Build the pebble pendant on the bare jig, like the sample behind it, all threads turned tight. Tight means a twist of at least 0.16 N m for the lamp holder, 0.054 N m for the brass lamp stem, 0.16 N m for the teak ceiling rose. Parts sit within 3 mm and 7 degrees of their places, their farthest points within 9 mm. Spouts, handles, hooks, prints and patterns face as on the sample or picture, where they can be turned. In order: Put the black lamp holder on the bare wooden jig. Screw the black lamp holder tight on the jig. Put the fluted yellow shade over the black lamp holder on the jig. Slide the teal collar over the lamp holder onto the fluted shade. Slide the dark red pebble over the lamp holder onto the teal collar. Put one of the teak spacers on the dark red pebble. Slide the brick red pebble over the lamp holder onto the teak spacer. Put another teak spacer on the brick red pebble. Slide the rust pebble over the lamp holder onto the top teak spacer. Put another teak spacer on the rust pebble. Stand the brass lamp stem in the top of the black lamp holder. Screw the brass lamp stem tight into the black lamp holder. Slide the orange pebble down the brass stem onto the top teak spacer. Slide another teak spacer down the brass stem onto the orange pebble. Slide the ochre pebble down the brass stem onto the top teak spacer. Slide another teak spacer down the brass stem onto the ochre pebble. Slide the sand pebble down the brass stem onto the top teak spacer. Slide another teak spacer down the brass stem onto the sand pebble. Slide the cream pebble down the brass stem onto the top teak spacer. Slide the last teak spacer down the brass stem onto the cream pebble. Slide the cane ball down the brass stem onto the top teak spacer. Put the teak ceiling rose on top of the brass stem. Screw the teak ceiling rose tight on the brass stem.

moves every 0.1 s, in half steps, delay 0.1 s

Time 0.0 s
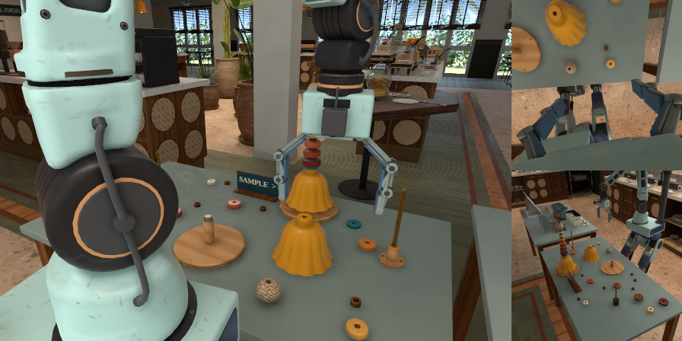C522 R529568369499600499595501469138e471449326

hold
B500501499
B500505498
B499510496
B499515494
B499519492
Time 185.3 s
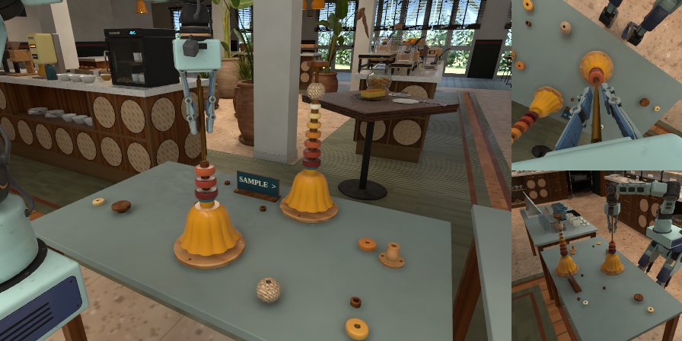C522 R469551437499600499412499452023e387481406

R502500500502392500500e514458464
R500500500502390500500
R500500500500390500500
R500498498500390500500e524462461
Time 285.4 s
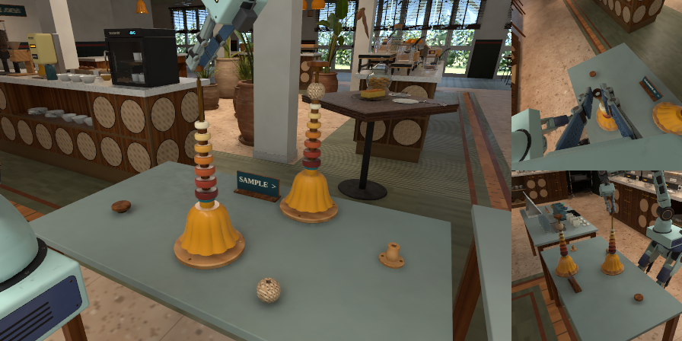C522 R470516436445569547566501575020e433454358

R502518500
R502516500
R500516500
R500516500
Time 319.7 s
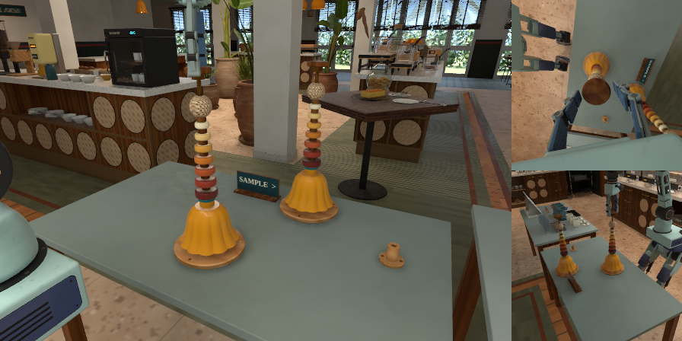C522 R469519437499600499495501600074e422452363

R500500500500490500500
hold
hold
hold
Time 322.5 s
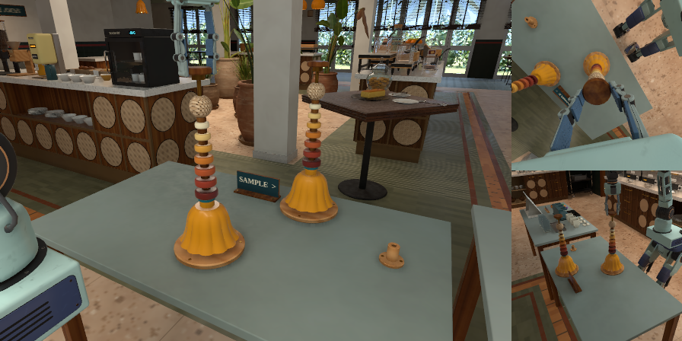C522 R469519437499600499413499450057e417452367

R500500500500570500500
R500500500500536500500
hold
hold
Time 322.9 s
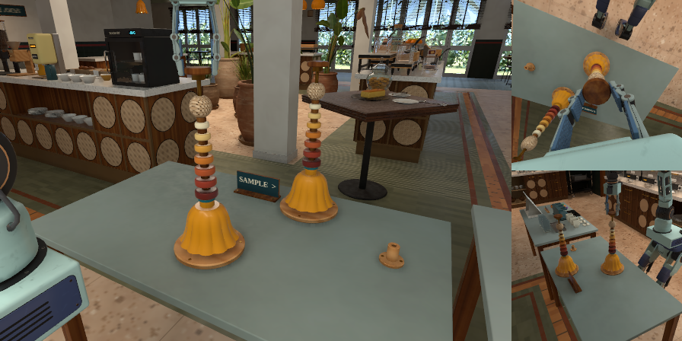C522 R469519437499600499401499490057e417452367

R500500500500500500510
R500500500500500500509
hold
hold
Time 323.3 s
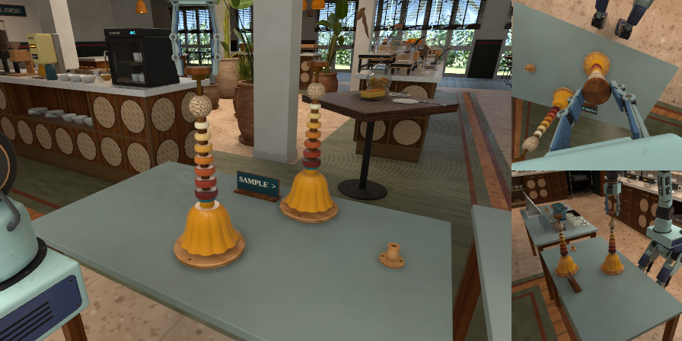C522 R469519437499600499401499490066e417452367

R500500500500498500507
R500500500500474500500
R500500500500444500500
R500500500500416500500
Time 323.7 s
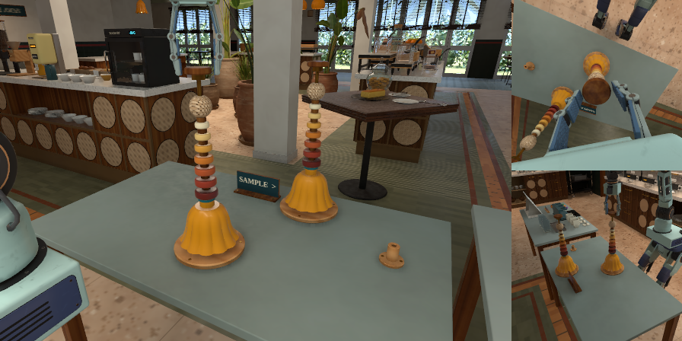C522 R469519437499600499403499476073e417452367

R500500500500398500500
R500500500500390500500
R500500500500386500500
R500500500500386500500
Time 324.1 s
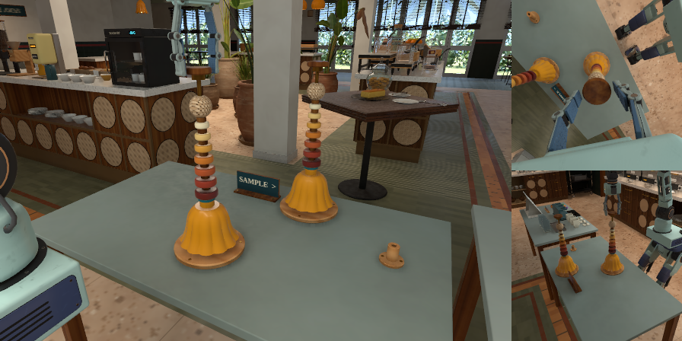C522 R469519437499600499445499416073e418452366

R500500500500386500500
R500500500500386500500
R500500500500386500500
R500500500500386500500
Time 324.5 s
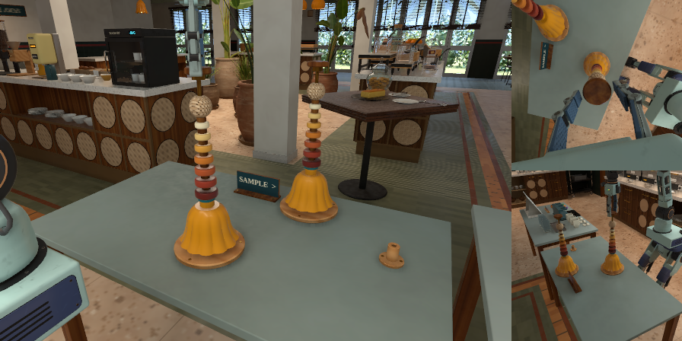C522 R469519437500600499527499404073e419452365

R500500500500386500500
R500500500500388500500
R500500500500386500500
R502500500500388500500
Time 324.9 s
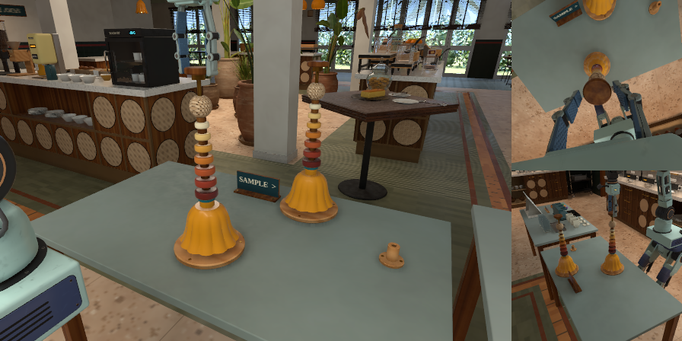C522 R469519437499600499591500458073e420452364

R500500500500386500500
R500500500500384500500
R500500500500386500500
R500500500500386500500
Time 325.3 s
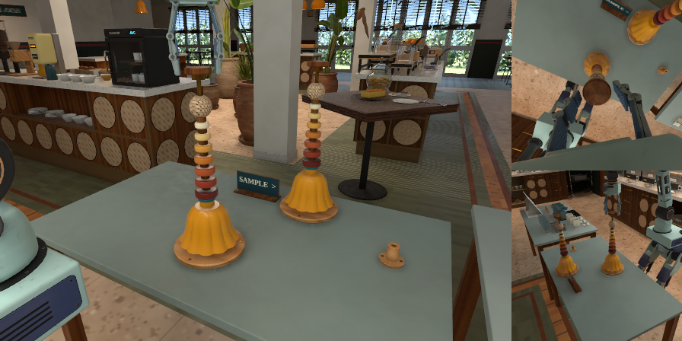C522 R469519437499600499592501540073e421452363

R500500500500386500500
R500500500500388500500
R500500500500388498500
R500500500500398498500
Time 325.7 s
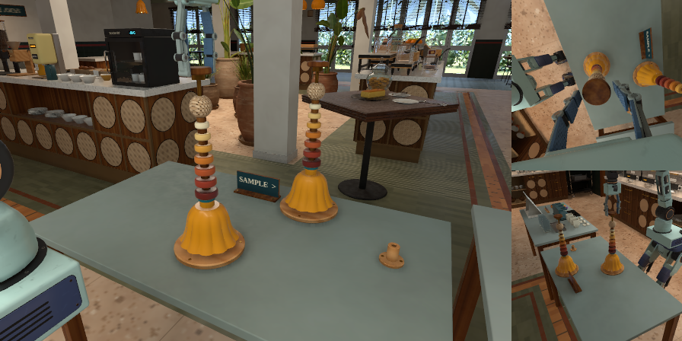C522 R469519437499600499531501595073e422452363

R500500500500416500475
R500500500500450500500
R500500500500480500500
hold
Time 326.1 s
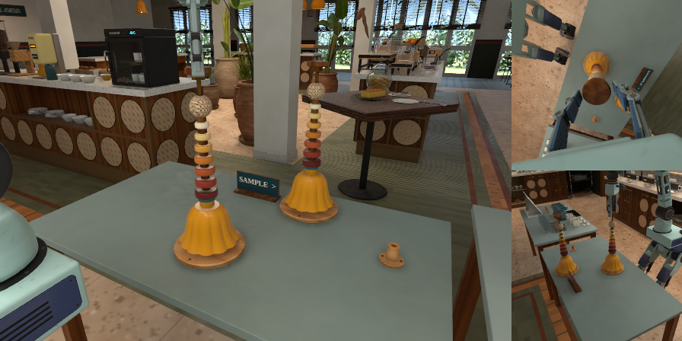C522 R469519437500600499480501598061e422452363

hold
hold
R500500500500502500500
R500500500500524500500
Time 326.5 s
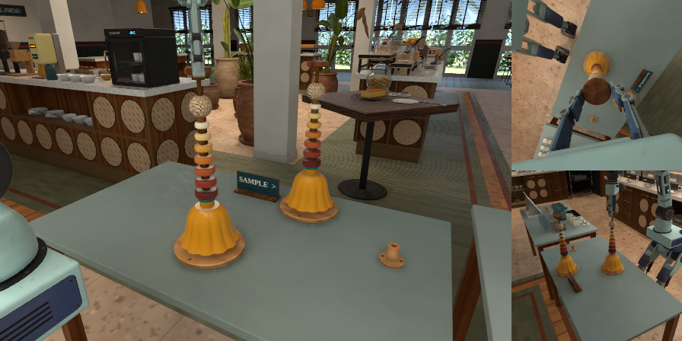C522 R469519437500600499480501598057e422452363

R500500500500556500500
R500500502500584500500
R500500502500602500500
R500500500500610500500
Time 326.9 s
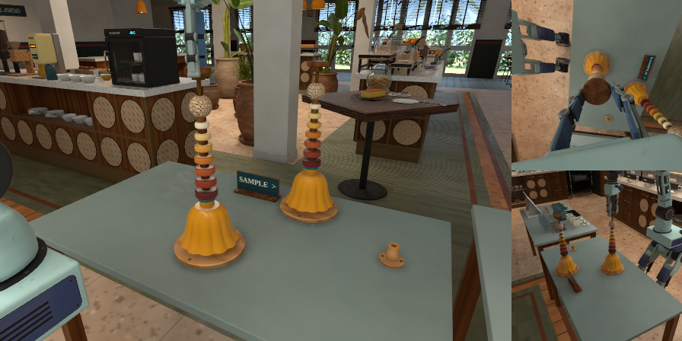C522 R469519437500600499526501597057e422452363

R500500500502616500500
R500500500502616500500
R500500502500614500500e491502507
R500500502500614500500
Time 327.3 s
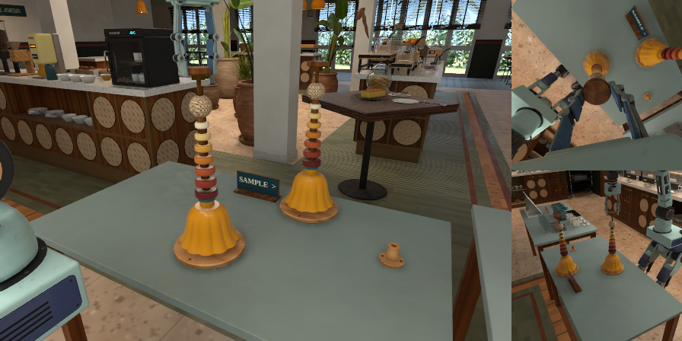C522 R469519437500600499590501544057e421452364

R500500500502614500500
R500500500502614500500
R500500502500614500500
R500500502500614500500
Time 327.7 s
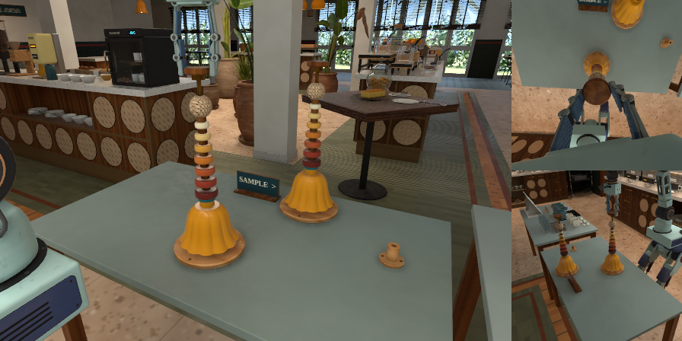C522 R469519437499600499592500462057e420452365

R500500500502616500500
R500500500500616500500
R500500502500616500500
R500500500500612500500
